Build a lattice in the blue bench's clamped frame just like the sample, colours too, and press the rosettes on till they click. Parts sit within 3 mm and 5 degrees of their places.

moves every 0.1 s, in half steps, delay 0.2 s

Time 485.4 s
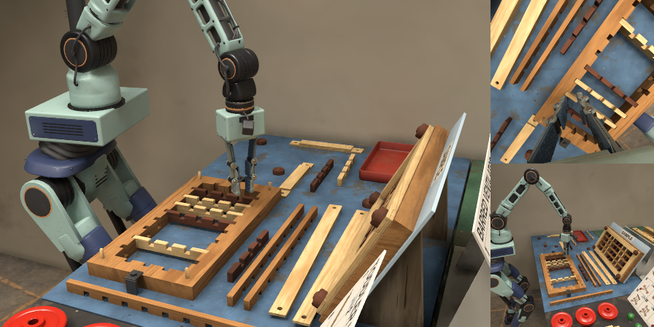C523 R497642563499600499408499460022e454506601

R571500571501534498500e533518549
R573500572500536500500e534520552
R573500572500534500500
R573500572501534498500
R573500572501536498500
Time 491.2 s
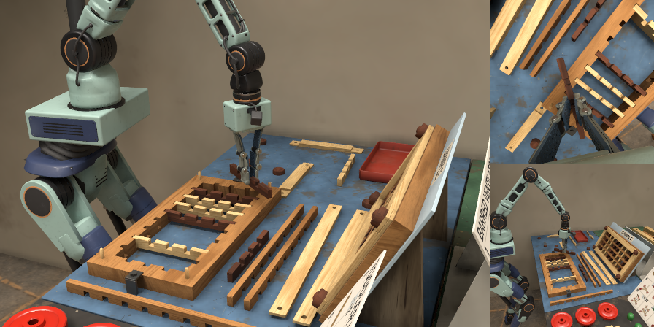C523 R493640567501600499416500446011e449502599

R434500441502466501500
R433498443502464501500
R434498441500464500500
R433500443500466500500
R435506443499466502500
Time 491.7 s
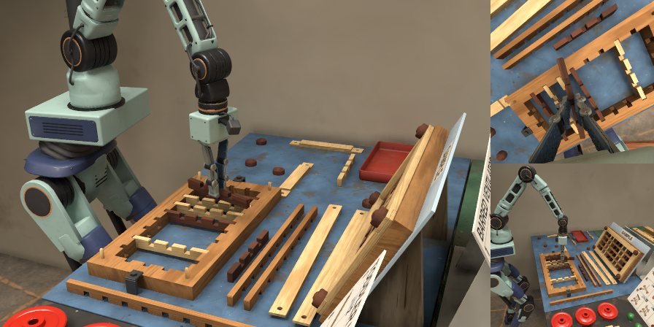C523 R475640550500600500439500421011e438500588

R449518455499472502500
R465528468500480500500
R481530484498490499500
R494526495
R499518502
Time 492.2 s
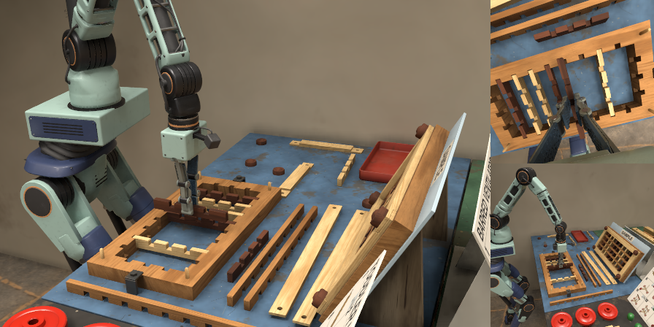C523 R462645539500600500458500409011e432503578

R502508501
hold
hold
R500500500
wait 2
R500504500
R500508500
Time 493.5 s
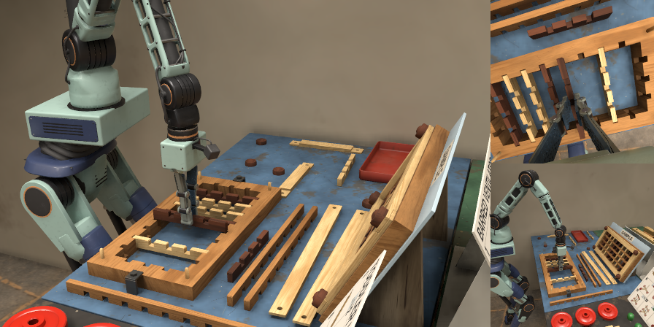C523 R462650539500600499458499409011e434505576

R502504501
R500504500
R499504497
R498506499
R499508502
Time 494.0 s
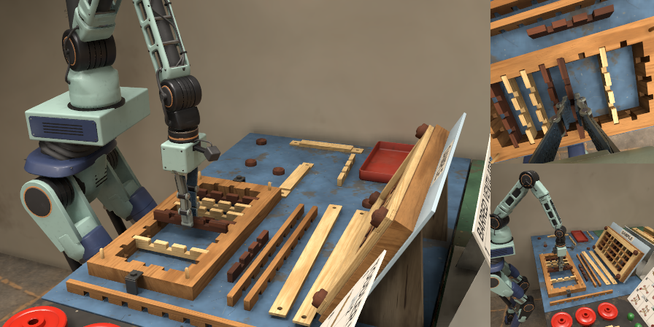C523 R463651539500600499458499409011e435506576

R499514502
R500518500
R501518498
R500514500
R500508500
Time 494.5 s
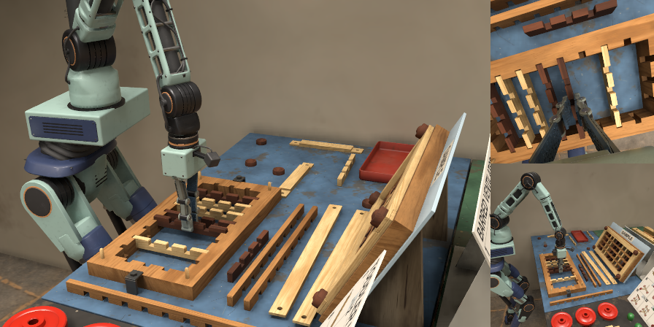C523 R462655539500600499458499409011e436508574

R500504500
R500502500
R500502500
hold
hold
R500502500500500500511
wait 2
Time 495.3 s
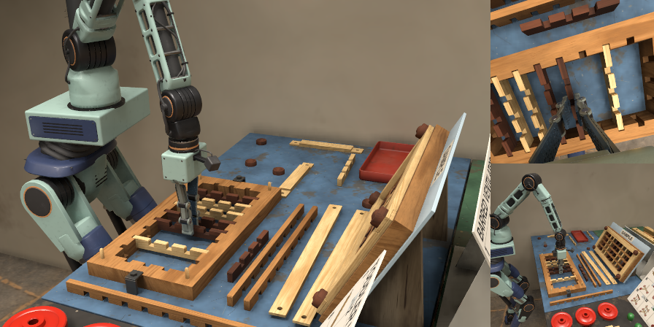C523 R462656539500600499458499409014e437509573

hold
R500492500
R500480500
R504460505500502500500
R511436508502504501500
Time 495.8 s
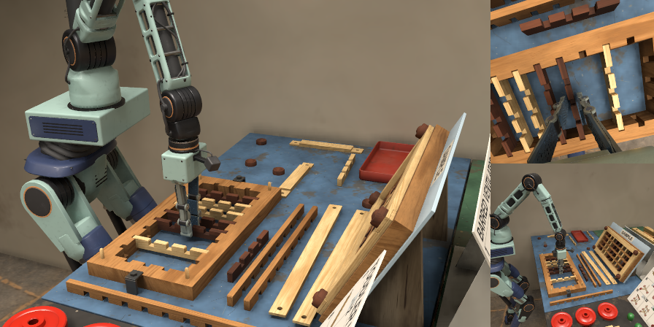C523 R462655539500600499458499409022e436508574

R531436523502512501500
R558460544500526500500
R578484559500534500500
R584496564500536500500
R584500564500536500500
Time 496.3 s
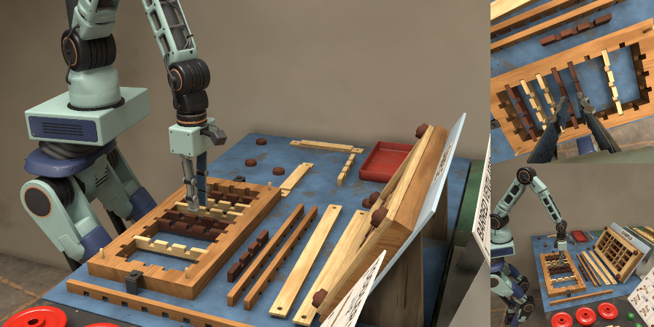C523 R474642548500600499443499418022e439501586

R584500564500536500500
R584500564500536500500
R582500563500536500500
R584502564501536498500
R584502564501538498500
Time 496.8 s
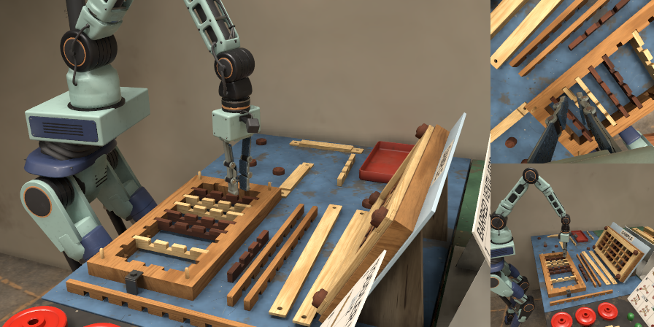C523 R495642564500600499420499440022e452505599

R585500562500536500500
R585500562500536500500
R582500563501536498500
R584500564499536497500
R586500565498536499500
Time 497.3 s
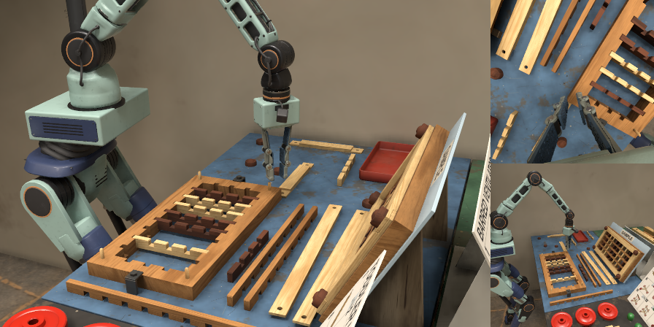C523 R521642584500600500403500474022e464512612

R582502563500536500500
R583502561501538498500
R583500561501536498500
R586500565499536497500
R586502565499536497500
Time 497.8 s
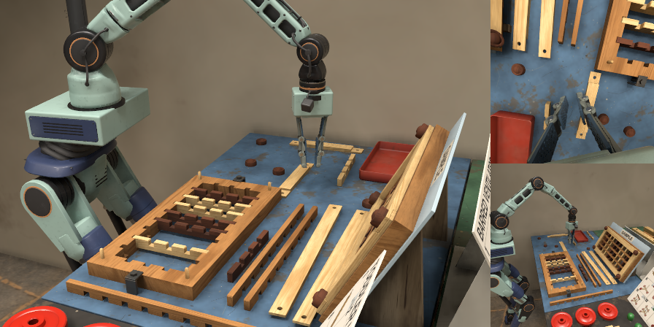C523 R542642599500600500400500506022e474524625

R576508558500534500500
R563518548501528498500
R542524531499518497500
R520526513501508498500
R505522503501502498500
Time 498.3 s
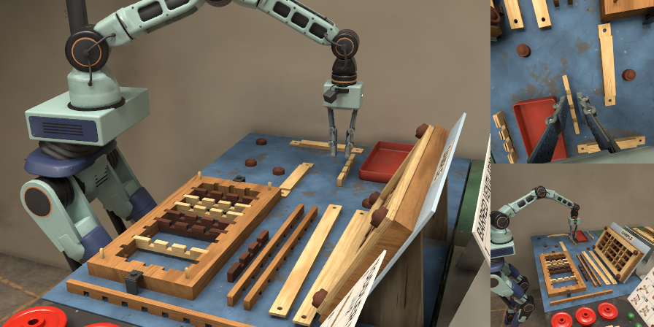C523 R562645615500600499406500535022e483542631

R501516498
hold
hold
hold
R500500500
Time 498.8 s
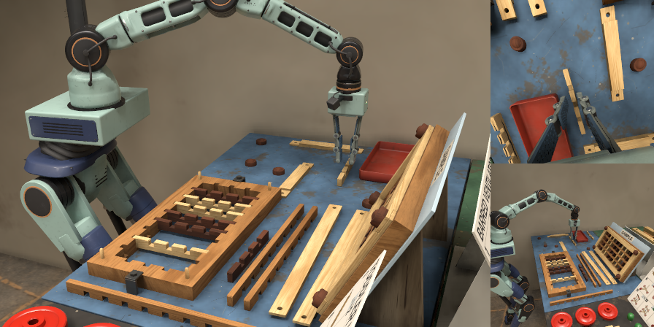C523 R563649616500600499407501537022e483545631

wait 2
R499510502
R499520502
R499530502
R499534502
R500530500
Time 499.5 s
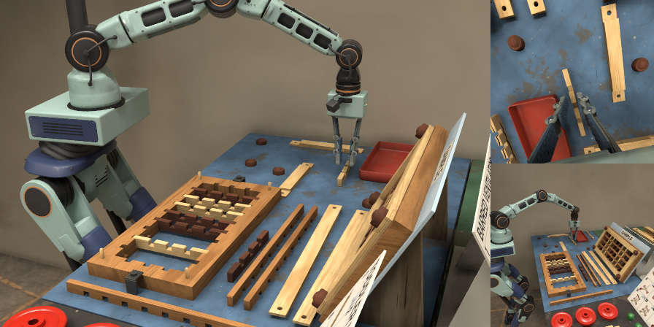C523 R563652616500600499407501537022e484547631

R500520500
R500512500
R500508500
hold
hold
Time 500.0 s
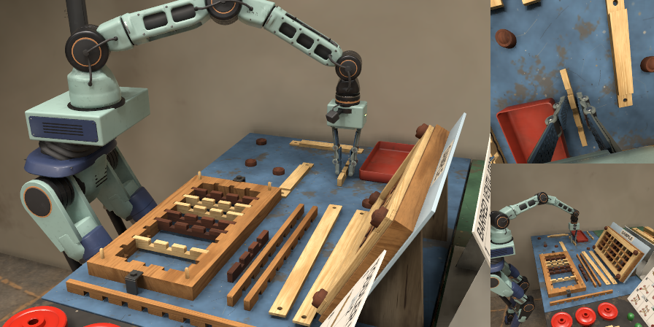C523 R563658616500600499407501537022e485550631

R500498500500500500478
hold
hold
hold
hold
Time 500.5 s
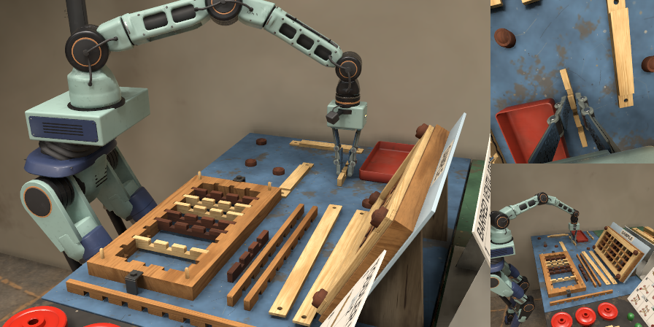C523 R563658616500600499407501537011e485550631

hold
hold
hold
R500488500
R500470500
R499442497
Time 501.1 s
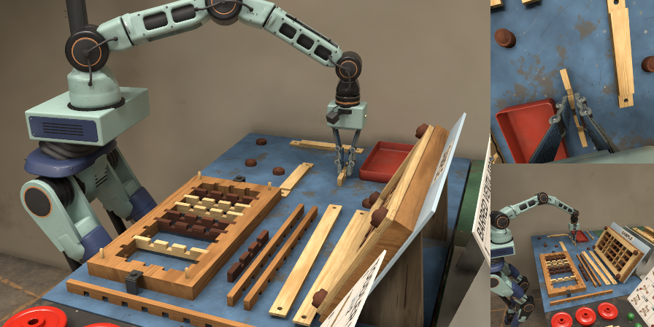C523 R563657616500600499407501537011e485549631

R490426493500496500500
R469432473500486500500
R444454451502476501500
R429476436501470503500
R422492433499466502500
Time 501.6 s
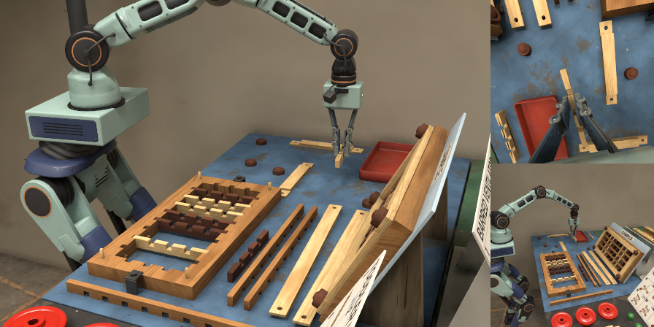C523 R554641608501600500403501524011e479533629

R421500432499466502500
R420500429499466502500
R420498429502466501500
R422498430500466500500
R423500431499466502500
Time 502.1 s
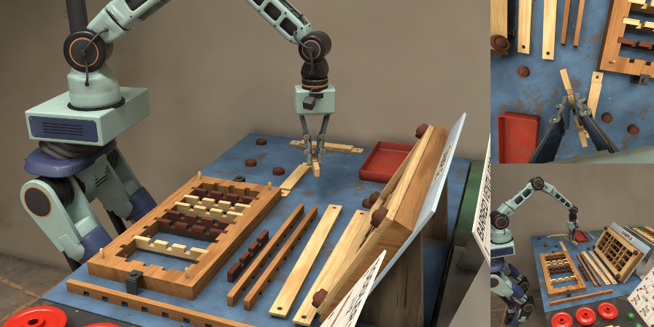C523 R532640589501600500400501492011e469517618

R422500430499466502500
R422500430499466502500
R419500431499466502500
R421500432502466501500
R422498430502466501500
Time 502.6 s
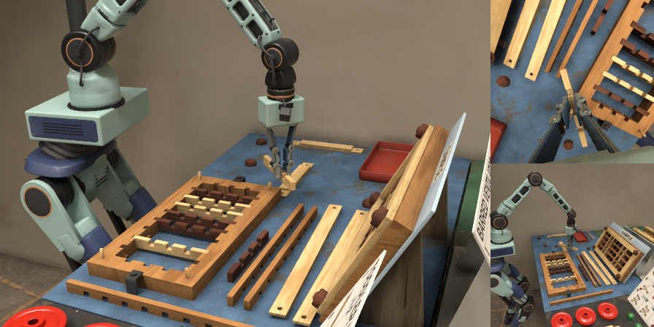C523 R512641571501600499407500463011e459509605

R422498430500466500500
R422500430499464502500
R422500430499466502500
R420500429500466500500
R421500432500466500500
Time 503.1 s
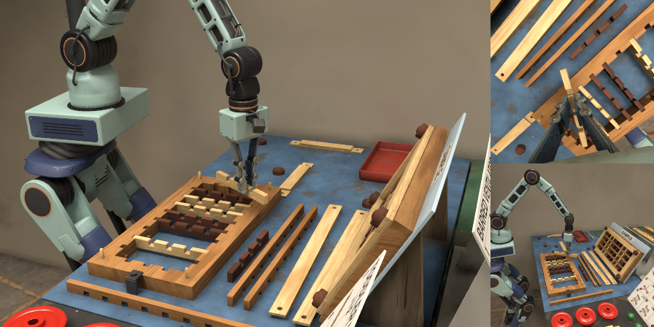C523 R491641552500600499424500435011e448505592

R422500430499466502500
R422500430499466502500
R423502431500466500500
R437516444500472500500
R455528461499480502500
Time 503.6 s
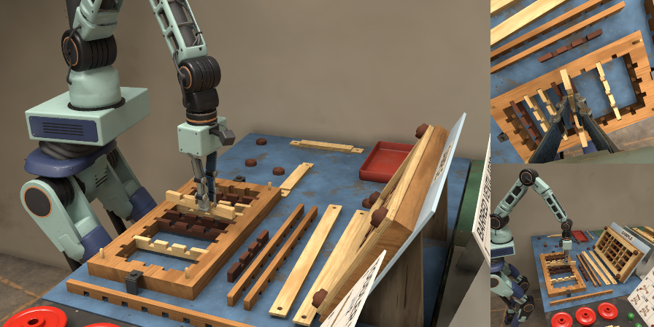C523 R469641533500600499450500414011e435504579

R477532479499490502500
R492528494
R501518498
R502508501
R500502500
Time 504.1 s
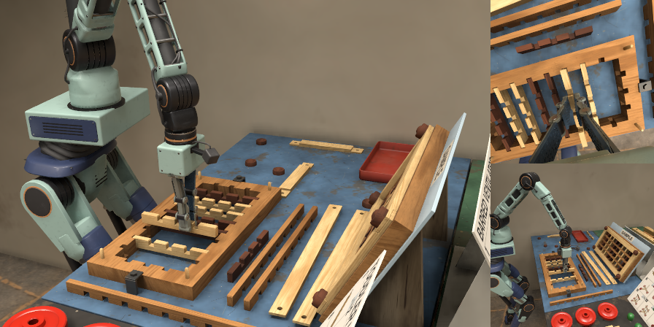C523 R463648527500600499458499409011e434508572

hold
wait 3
R500504500
R500508500
R501510498
R501508498
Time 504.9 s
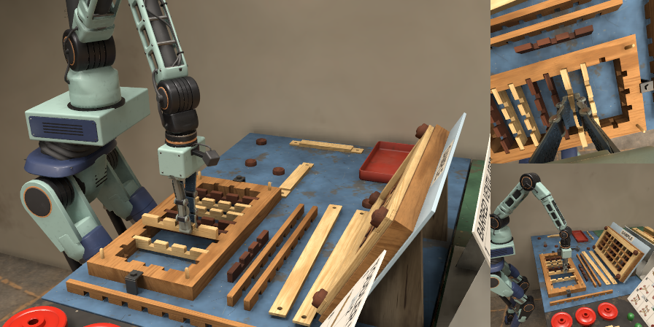C523 R463649527500600499458499409011e434509571

R500506500
hold
R501504503
R501504503
R500504500
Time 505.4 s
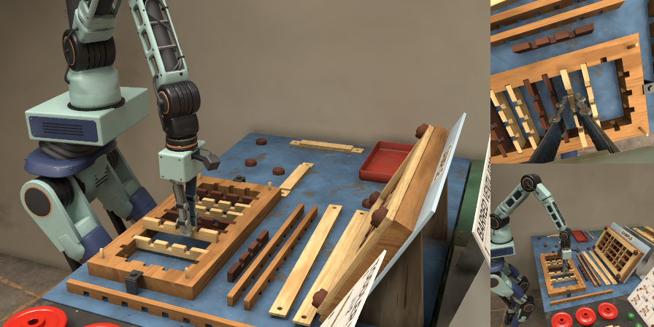C523 R463650527500600499458499409011e435510571

R499504497501500498500
R499506497
R500508500
R502514501
R500518500
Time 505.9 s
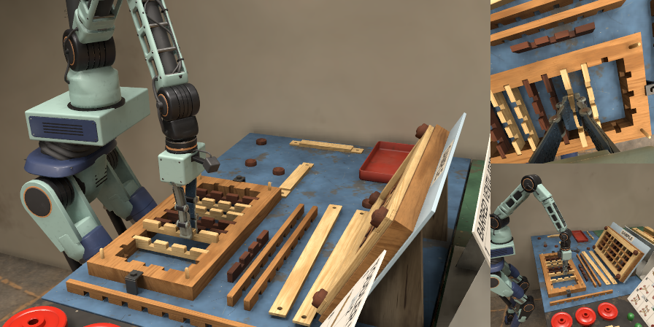C523 R463652527500600500458500409011e435511569

R500516500
R500514500
R500510500
R500506500
hold
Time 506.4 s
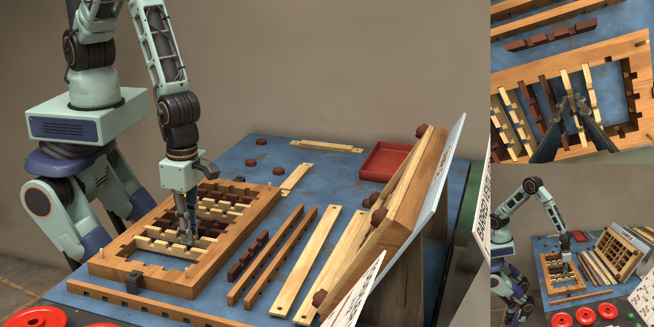C523 R463656527500600500458500409011e436513568

hold
R500504500500500500511
hold
hold
hold
R500492500
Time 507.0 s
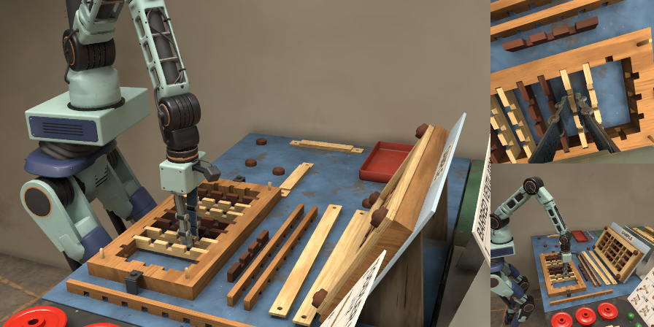C523 R463657527500600500458500409022e436513568

R500480500
R500458500500496500500
R504432497500492500500
R512434495500486500500
R520460492500474500500
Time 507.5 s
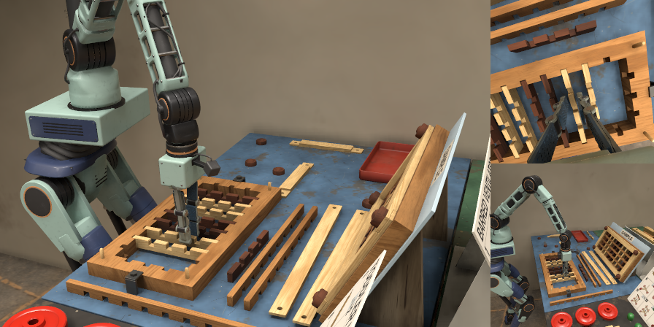C523 R463650527500600499460500409022e433508572

R526486489500464500500
R526496489500462500500
R528500490500464500500
R526500489500464500500
R526502489500464500500
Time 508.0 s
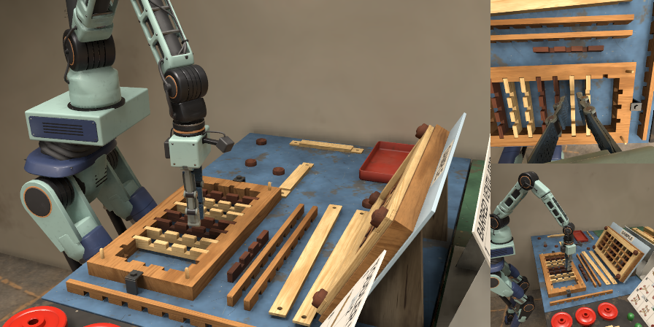C523 R469642525500600499487499401022e432508571

R526500489500464500500
R528500490500462500500
R525500491500464500500
R526500489500464500500
R526500489500464500500
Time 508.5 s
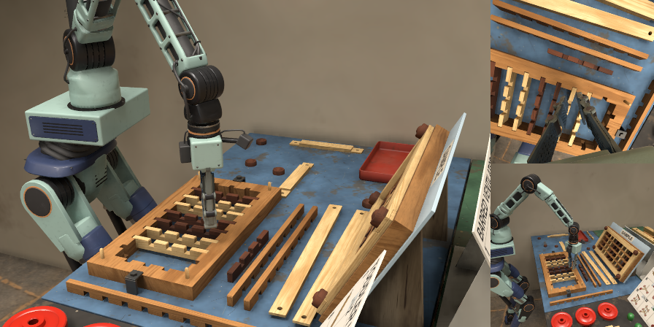C523 R477642521500600500525500403022e433512568

R526500489498464499500
R526500489499464497500
R526500489501462498500
R526500489500464500500
R526500489500464500500
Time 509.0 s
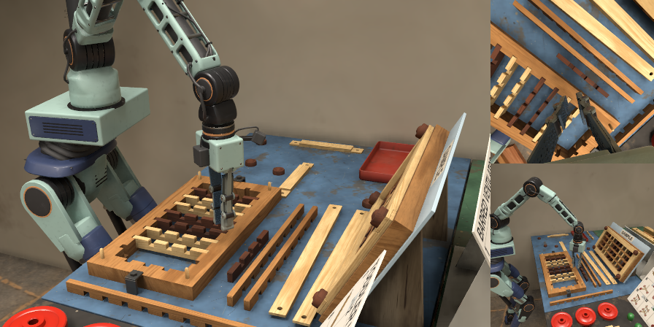C523 R483642518500600500554499416022e434516564

R526500489500464500500
R524502488500464500500
R528500490498462499500
R525506491498466499500
R521516491500472500500
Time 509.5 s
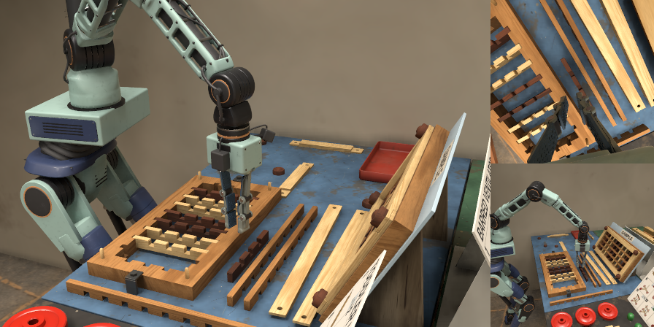C523 R491642515500600500580500440022e436521560

R513526496500480500500
R507530499
R502524501
R499514497
hold
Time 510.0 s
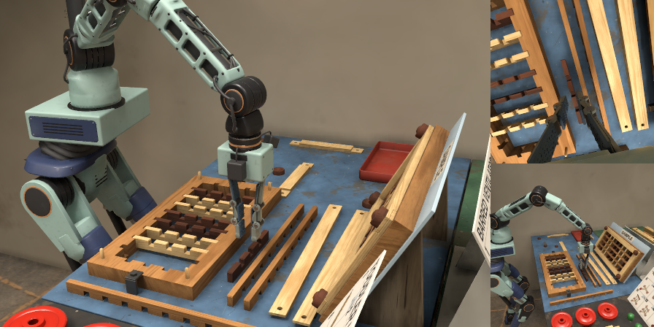C523 R495648514500600499590500456022e438527557

R500502500
hold
hold
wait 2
R500510500
R500520500500498500500
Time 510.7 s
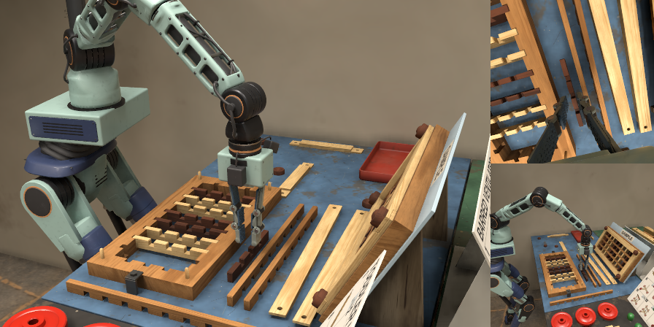C523 R495649514500600499590500456022e438527557

R499530502
R499532502
R497528501
R498522499
R500512500
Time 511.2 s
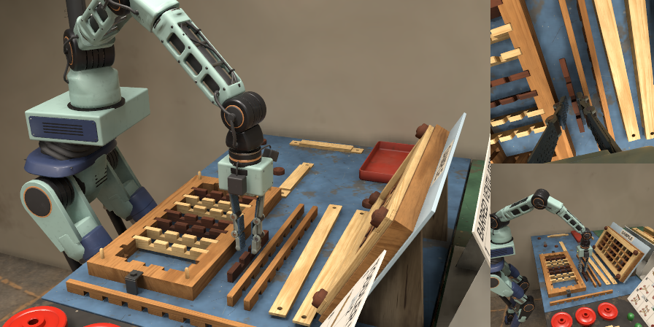C523 R494656514500600499590500457022e440531556

R500506500
hold
hold
R500500500500500500478
hold
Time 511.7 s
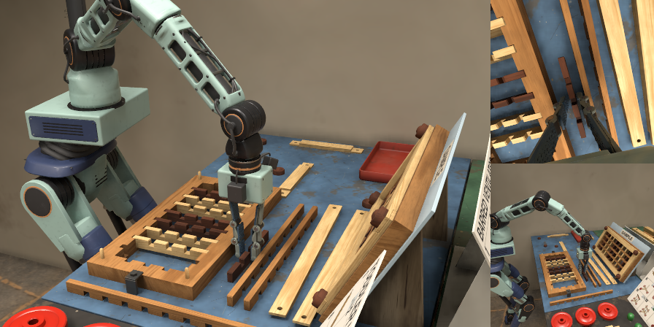C523 R494658514500600499590500457022e440532555

hold
hold
hold
hold
hold
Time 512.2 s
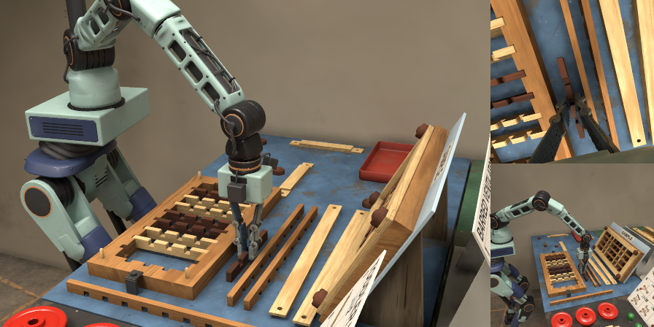C523 R494658514500600499590500457011e440532555

hold
R500488500
R500472500
R500446500
R497428501500504500500
R485430499502514501500
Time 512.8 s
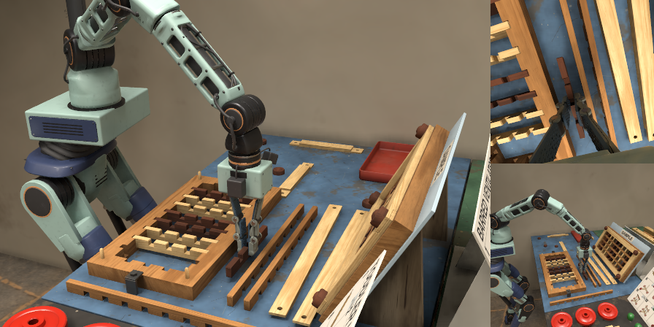C523 R494652514500600499590499457011e439528557

R472448497502524501500
R466472496500532500500
R465492498500536500500
R463500497502536501500
R463500497502534501500
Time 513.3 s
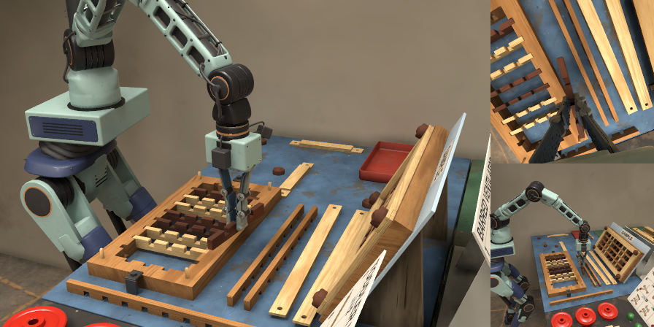C523 R487640514500600499577499437011e433519561

R462500496500534500500
R465500498500536500500
R463500497501536503500
R463500497501534503500
R464500495500534500500
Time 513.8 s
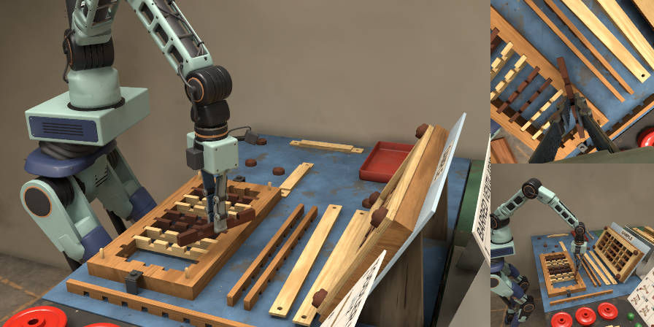C523 R477640513500600500552500414011e430515562

R464498495500536500500
R463500497500536500500
R465500498500534500500
R463500497499534502500
R463500497500536500500
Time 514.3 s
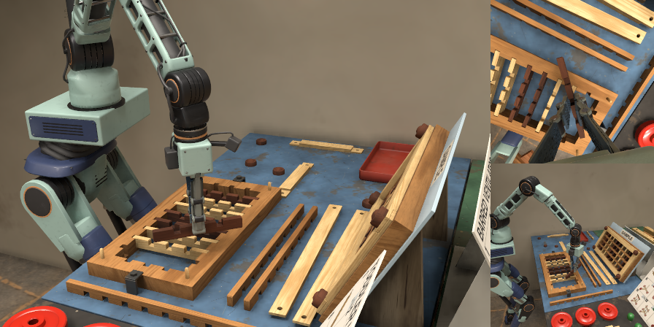C523 R467640511500600499521499402011e428512564

R463500497500536500500
R463498497500536500500
R463500497502534501500
R463500497501534503500
R463502497499534502500
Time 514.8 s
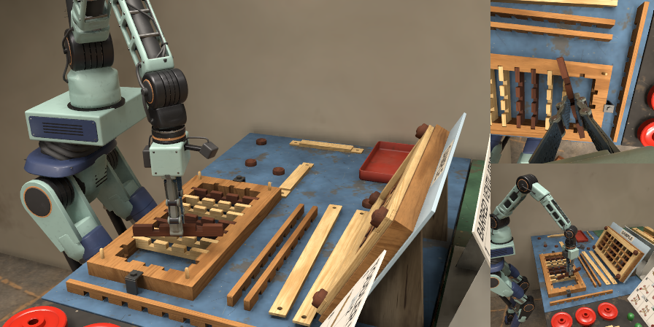C523 R457640510500600500486500401011e425509565

R465504498500534500500
R472516497500528500500
R479528498500520500500
R489530499500510500500
R496526500
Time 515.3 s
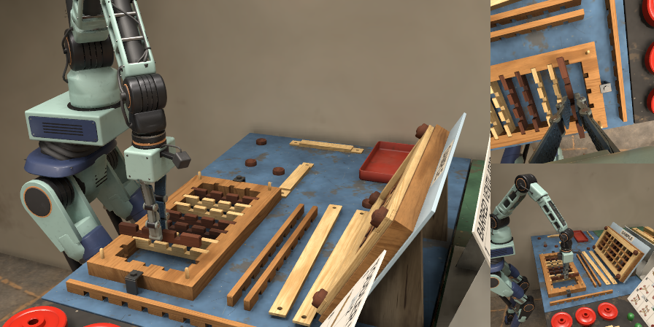C523 R449644510500600500460500409011e424510565

R500518500
R500510500
hold
R500500500
hold
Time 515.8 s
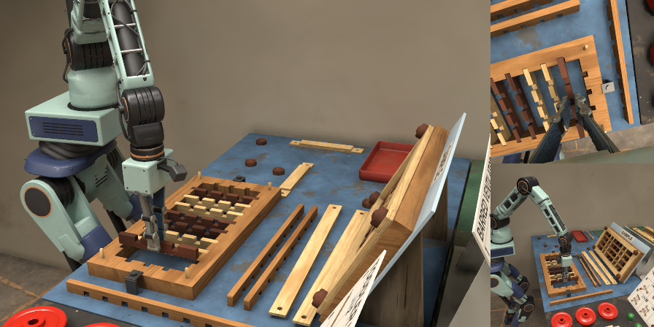C523 R448648510500600500458500409011e425512563

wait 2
R500504500
R500508500
R500508500
R500506500
R500504500
R500504500
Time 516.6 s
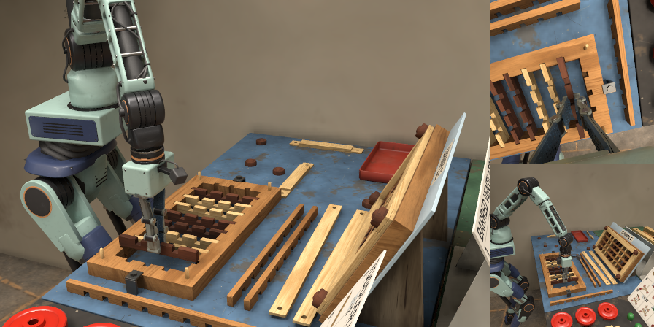C523 R448650510500600500458500409011e425513562

R502504501
R502504501
R500504500
R498504499
R499506497
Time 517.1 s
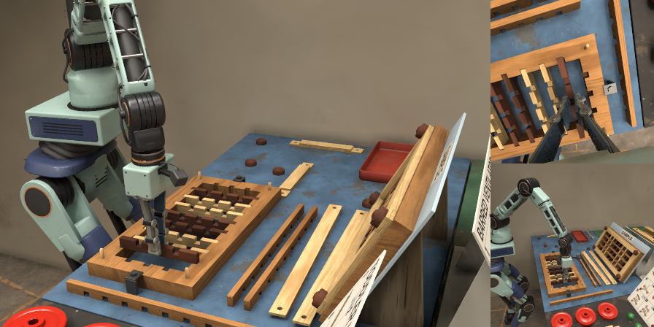C523 R448651510500600500458499409011e426513562

R500508500
R500514500
R500518500
R500518500
R500514500
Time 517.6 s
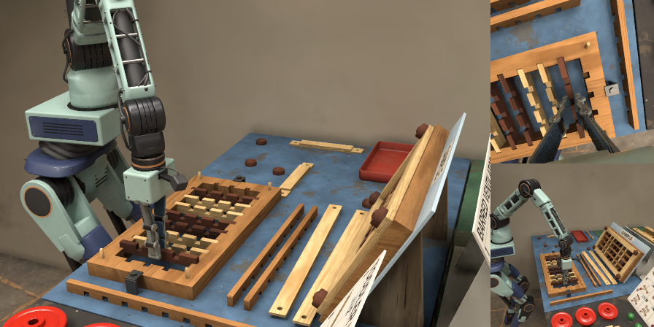C523 R448654510500600500458500409011e426515560

R500508500
R500506500
hold
hold
R500502500500500500511
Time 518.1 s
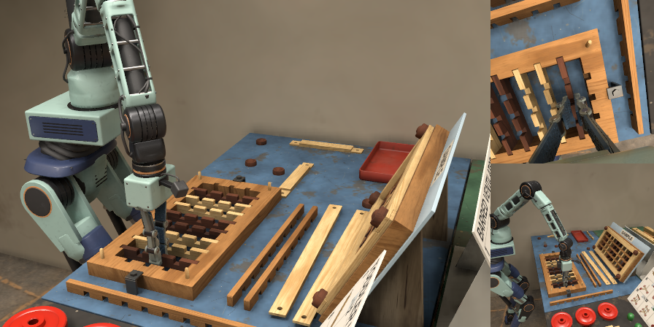C523 R448656510500600500458500409011e427517559

hold
hold
hold
R499498502
R500486500
R501470498
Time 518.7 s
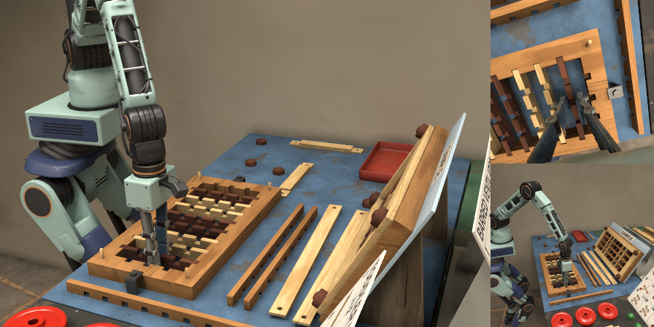C523 R448656510500600500458500409022e427517559

R499446488
R494432472
R487446439
R482474409
R479496397
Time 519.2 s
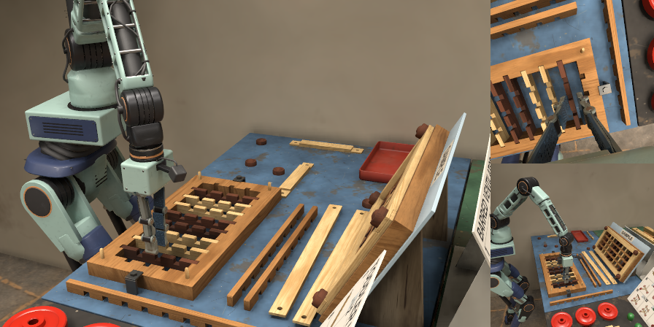C523 R447644505500600499458499409022e423512562

R479502397
R482512409
R486522427
R493528458
R498528486
